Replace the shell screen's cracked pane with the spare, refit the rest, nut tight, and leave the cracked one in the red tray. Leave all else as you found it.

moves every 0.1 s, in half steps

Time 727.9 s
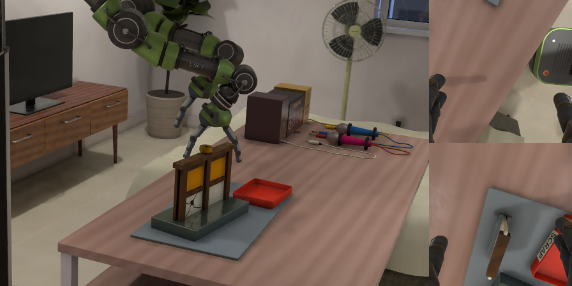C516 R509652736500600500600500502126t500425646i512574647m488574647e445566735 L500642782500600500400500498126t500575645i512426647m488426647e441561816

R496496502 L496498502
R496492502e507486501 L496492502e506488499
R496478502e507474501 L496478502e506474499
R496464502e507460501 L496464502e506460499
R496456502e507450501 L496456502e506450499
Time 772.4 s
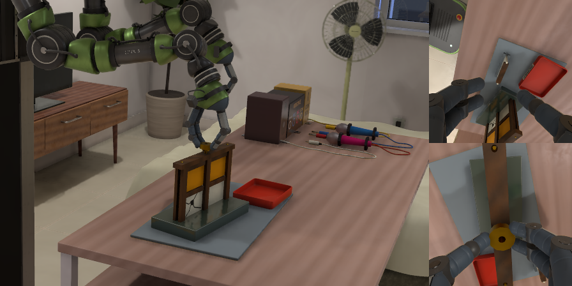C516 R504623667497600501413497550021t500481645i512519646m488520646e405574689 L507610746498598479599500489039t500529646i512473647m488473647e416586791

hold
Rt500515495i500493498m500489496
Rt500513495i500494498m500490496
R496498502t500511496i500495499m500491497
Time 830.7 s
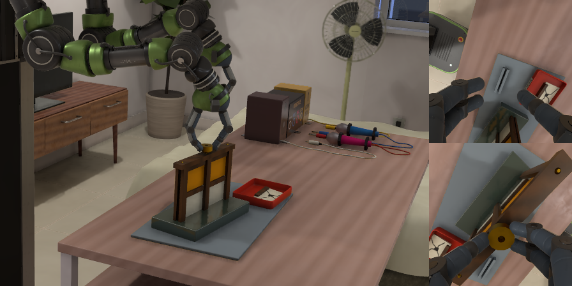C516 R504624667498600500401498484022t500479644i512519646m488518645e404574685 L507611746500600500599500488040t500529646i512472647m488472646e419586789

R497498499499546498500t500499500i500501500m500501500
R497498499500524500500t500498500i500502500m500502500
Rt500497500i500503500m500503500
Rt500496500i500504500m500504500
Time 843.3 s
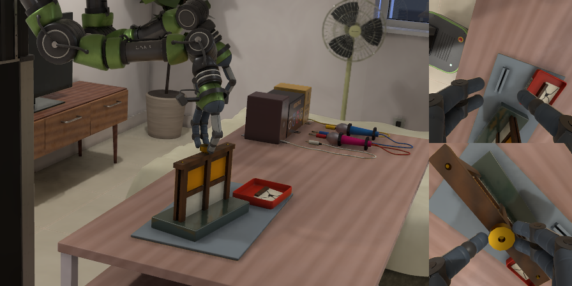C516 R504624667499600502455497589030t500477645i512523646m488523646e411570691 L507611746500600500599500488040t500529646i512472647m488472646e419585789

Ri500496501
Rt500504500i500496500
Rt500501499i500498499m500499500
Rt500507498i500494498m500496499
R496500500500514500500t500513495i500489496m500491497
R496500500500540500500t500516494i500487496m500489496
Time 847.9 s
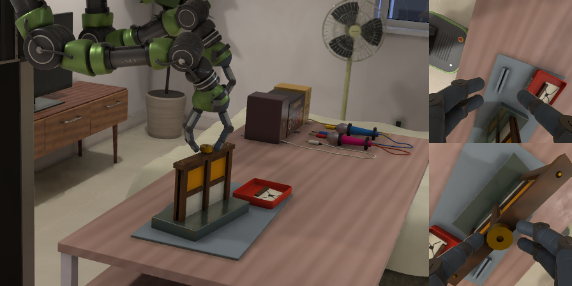C516 R503624667496600498407496464040t500471646i512527647m488528647e405573684 L507611746500600500599500488040t500529646i512472647m488472646e419585789

R500496500502360499500
R499496503502358499500
R499496503502358499500
R499496503502358499500
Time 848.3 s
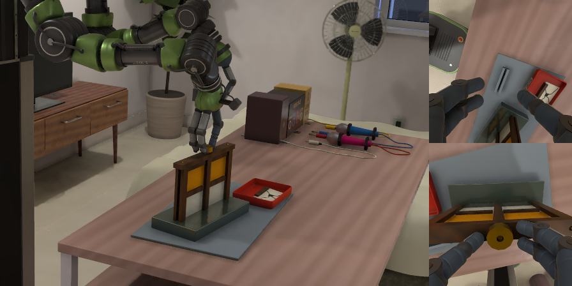C516 R503624667498600496451496413040t500471646i512527647m488528647e414566679 L507611746500600500599500488040t500529646i512472647m488472646e419585789

R498496501502358499500
R496498502503358501500
R496496502503358501500
R496496502501358502500
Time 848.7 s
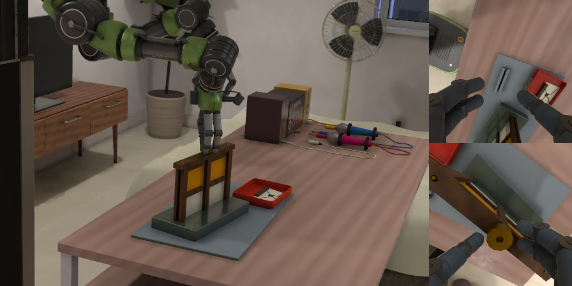C516 R504624667501600497537496407040t500471646i512527647m488528647e427554676 L507611746500600500599500488040t500529646i512472647m488472646e419585789

R495496503501358502500
R494496501501358502500
R494496501501358502500
R494494501501358502500
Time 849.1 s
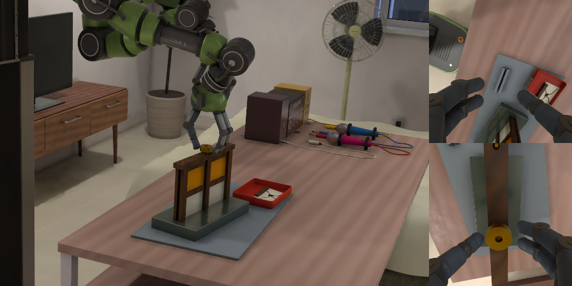C516 R504624667503600499592497461040t500471646i512527647m488528647e438539678 L507611746500600500599500488040t500529646i512472647m488472646e419585789

R492496502500358500500
R492496502500358500500
R491496500500358500500
R493496499498358501500
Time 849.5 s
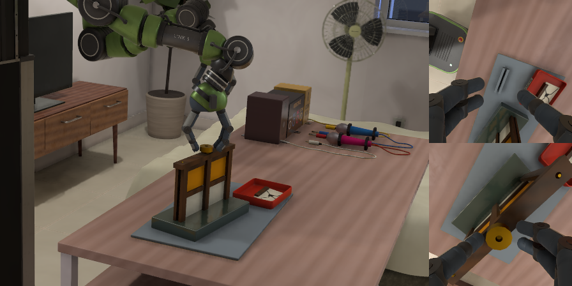C516 R504624667503600502592496539040t500471646i512527647m488528647e435546685 L507611746500600500599500488040t500529646i512472647m488472646e419585789

R495498498498358501500
R496498500498358501500
R496498497497358499500
R496498500497358499500
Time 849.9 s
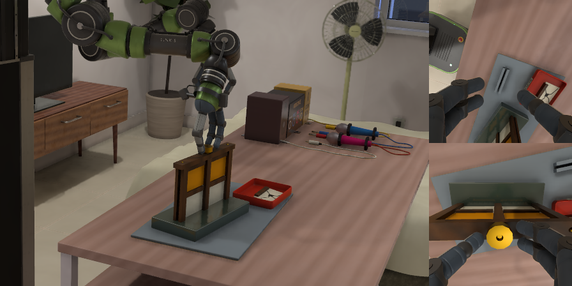C516 R504624667501600504546496589040t500471646i512527647m488528647e424559690 L507611746500600500599500488040t500529646i512472647m488472646e419585789

R495498498497358499500
R496498500497358499500
R496500497499362498500
R497500499499376498500
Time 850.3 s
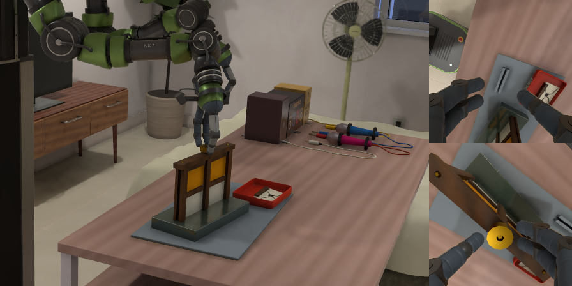C516 R504624667498600503460496591040t500471646i512527647m488528647e411570691 L507611746500600500599500488040t500529646i512472647m488472646e419585789

R499500498499396498500t500505500i500496500m500495500
R499500498499426498500t500506500i500495500m500494500
R499498498499454498500t500506500i500495500m500494500
Rt500506500i500495500m500494500
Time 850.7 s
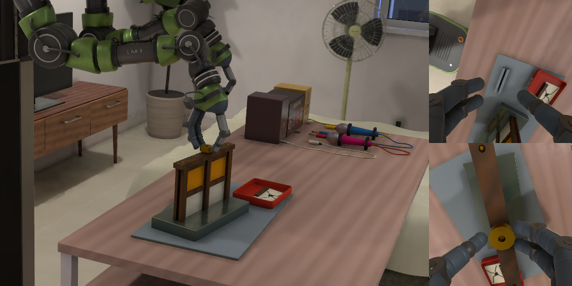C516 R504624667497600502421497562030t500476646i512523647m488523647e406573689 L507611746500600500599500488040t500529646i512472647m488472646e419585789

R498498501500490500500t500505500i500495500m500495500
Rt500502500i500499500m500499500
Rt500506497i500496498m500495498
Rt500512495i500492497m500490496
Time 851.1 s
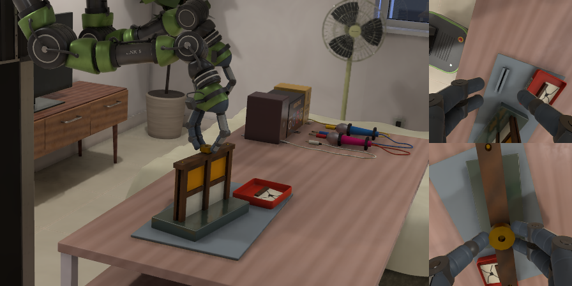C516 R504624667497600501419497558024t500479646i512521647m488520647e405573689 L507611746500600500599500488040t500529646i512472647m488472646e419585789

Rt500515494i500489497m500488496
R496498500500516500500t500517493i500487496m500486495
R496498500500540500500t500517493
R496498500500574500500t500518493i500487496m500485495
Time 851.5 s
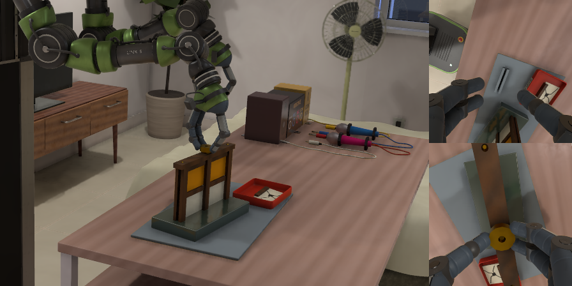C516 R504624667497600502423497564021t500481645i512519646m488519646e406573689 L507611746500600500599500488040t500529646i512472647m488472646e419585789

R496498500500602500500
R494498501499622498500
R496498500497632499500
R494498501498636501500
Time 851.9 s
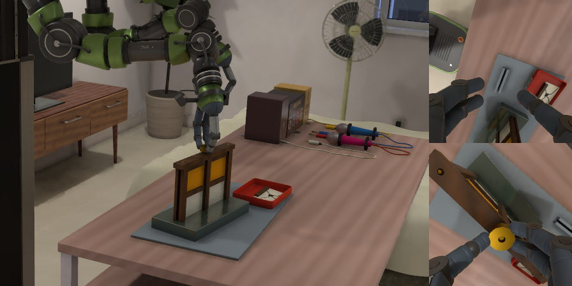C516 R504624667499600504474496596021t500481645i512519646m488518646e413568691 L507611746500600500599500488040t500529646i512472647m488472646e419585789

R496498500498636501500
R496498502498636501500
R496498502498636501500
R496498502501636502500
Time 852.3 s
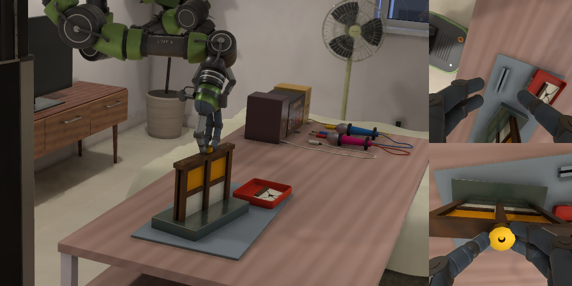C516 R503624667502600503547497588021t500481645i512519646m488518646e425558690 L507611746500600500599500488040t500529646i512472647m488472646e419585789

R496498502501636502500
R496498502501636502500
R496498502501636502500
R496496502501636502500
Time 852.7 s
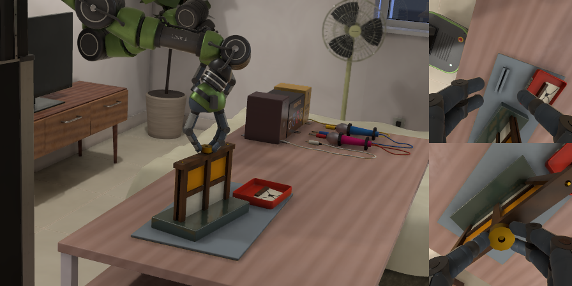C516 R503625667503600501595497532021t500480645i512519646m488518646e436545685 L507611746500600500599500488040t500529646i512472647m488472646e419585789

R496496502501636502500
R496498502501636502500
R498498501502638499500
R498498501502638499500
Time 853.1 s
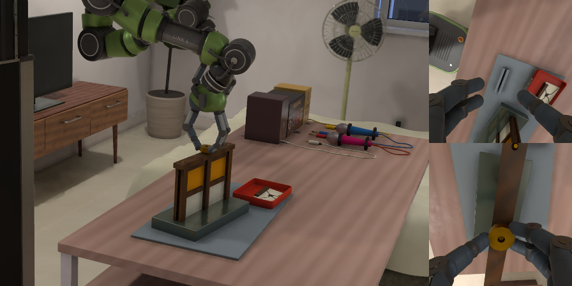C516 R503625667502600498591497459021t500480645i512518646m488518646e438539679 L507611746500600500599500488040t500529646i512472647m488472646e419585789

R498498501502636499500
R498498501502636499500i500489496m500488496
R498498501502636499500
R498498501501636497500
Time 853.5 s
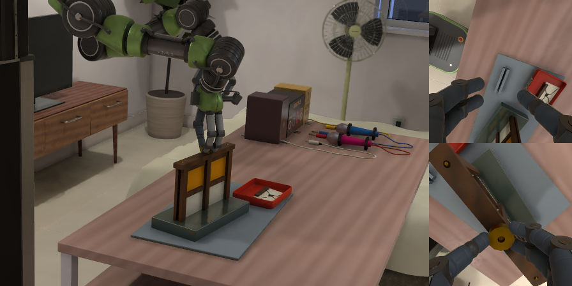C516 R503625667500600496538496408021t500480645i512518646m488518646e428553677 L507611746500600500599500488040t500529646i512472647m488472646e419585789

R500498500501638497500
R500498500503638496500
R500498500503638496500
R497498499503628496500
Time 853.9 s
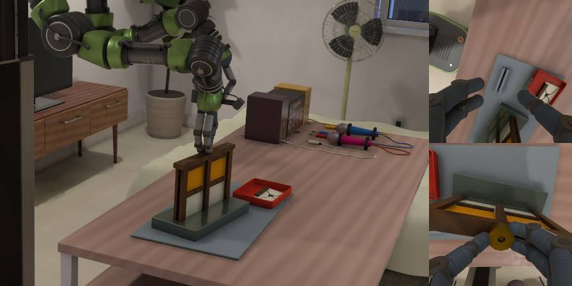C516 R504625667498600496464496407021t500480645i512518646m488518646e415565679 L507611746500600500599500488040t500529646i512472647m488472646e419585789

R497498499501614497500t500517493
R497498499501590497500
R498498501501562497500
R498498501501536497500
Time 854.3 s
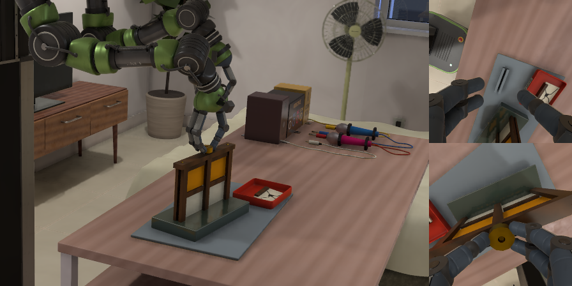C516 R504625667497600498421497439021t500480645i512519646m488518646e408571682 L507611746500600500599500488040t500529646i512472647m488472646e419585789

hold
hold
Rt500518493i500488496m500486495
hold
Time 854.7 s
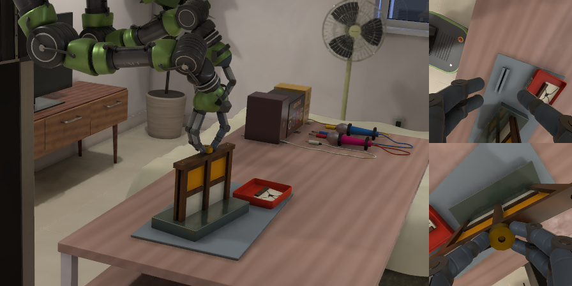C516 R504625667498600499417497444021t500480645i512519646m488518647e407571682 L507611746500600500599500488040t500529646i512472647m488472646e419585789

hold
Rt500509497i500493498m500493498
Rt500499500i500499500m500500501
Rt500498500i500501500m500502500
R497498499t500497500i500502500m500503500
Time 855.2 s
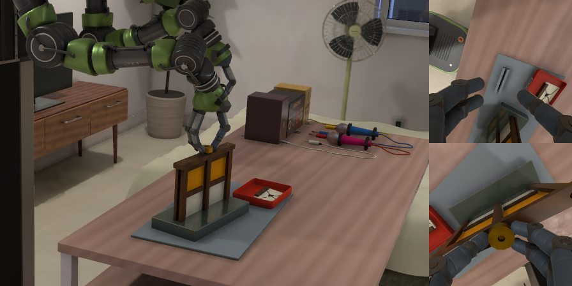C516 R504624667498600499417497445025t500478645i512521647m488520647e407571682 L507611746500600500599500488040t500529646i512472647m488472646e419585789

Rt500497500i500503500m500504500
Rt500492500i500508500m500509500
Rt500489500i500511500m500512500
hold
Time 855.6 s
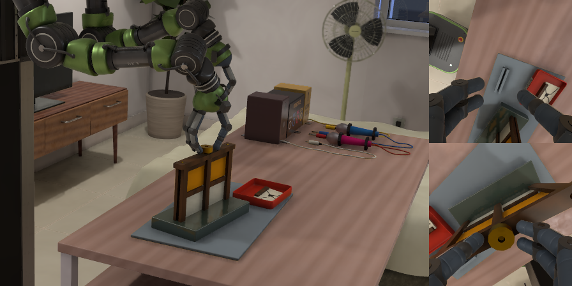C516 R504625667498600499416497445043t500469645i512529647m488529647e407571682 L507611746500600500599500488040t500529646i512472647m488472646e419585789

hold
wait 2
R498496501
R498488501
R497476499
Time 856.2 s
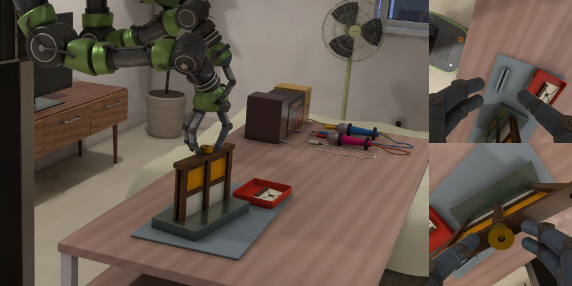C516 R504624667498600499416497445050t500466645i512533647m488533647e407571682 L507611746500600500599500488040t500529646i512472647m488472646e419585789

R495460496500498500500
R489444488500494500500
R476440470500484500500
R460450444500470500500
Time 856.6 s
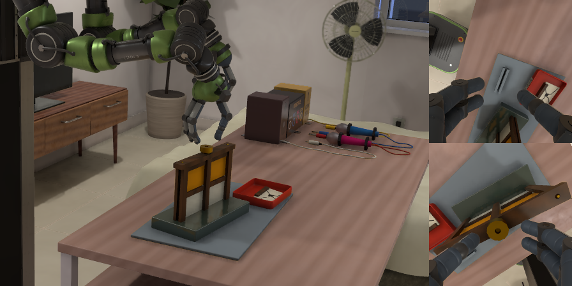C516 R503617666498600498418498443050t500466645i512533647m488533647e407571681 L507611746500600500599500488040t500529646i512472647m488472646e419585789

R448464426501460502500
R444472415501456502500
R449478423501460502500
R460482440501468502500
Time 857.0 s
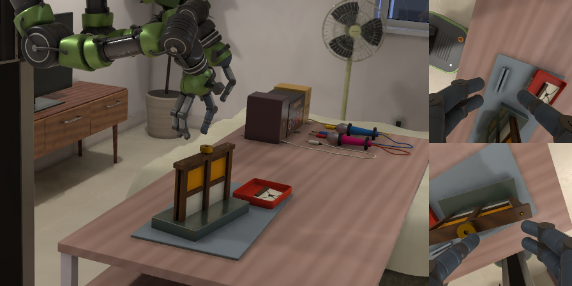C516 R495611653498600498433497426050t500466645i512533647m488533647e406571675 L507611746500600500599500488040t500529646i512472647m488472646e419585789

R473488464501480502500
R486494483
R493496495500496500500
hold
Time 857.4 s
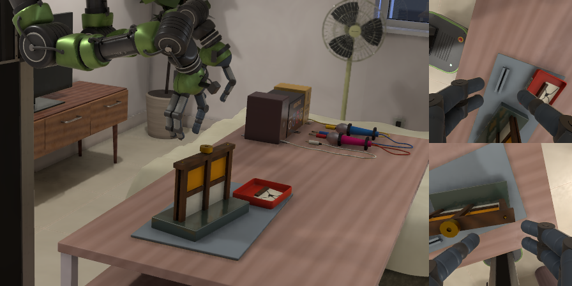C516 R491610648498600499440497420050t500466645i512533647m488533647e406570673 L507611746500600500599500488040t500529646i512472647m488472646e419585789

R498498501
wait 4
R499498503
hold
hold
